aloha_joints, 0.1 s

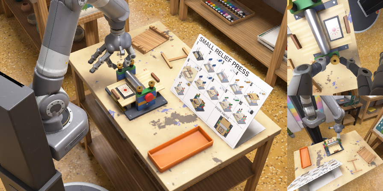R joints 19 18 27 121 -24 51 -135, 500 39 150, 0 0 -100, -73 69 0, 23, tips 0 -25 175, 30 123 158, 0 21 177, -30 123 158. Torso joints 779. Base. Camera -530 -834 1305, 57 41 -71, 58 -81 0
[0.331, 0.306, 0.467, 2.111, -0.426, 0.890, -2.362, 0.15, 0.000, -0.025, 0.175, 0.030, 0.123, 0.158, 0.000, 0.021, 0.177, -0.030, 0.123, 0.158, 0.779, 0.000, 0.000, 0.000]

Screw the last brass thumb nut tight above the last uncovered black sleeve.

[0.257, 0.296, 0.386, 2.111, -0.387, 0.883, -1.954, 0.04, 0.000, -0.017, 0.173, 0.030, 0.115, 0.164, 0.000, 0.009, 0.173, -0.030, 0.115, 0.164, 0.779, 0.000, 0.000, 0.000]
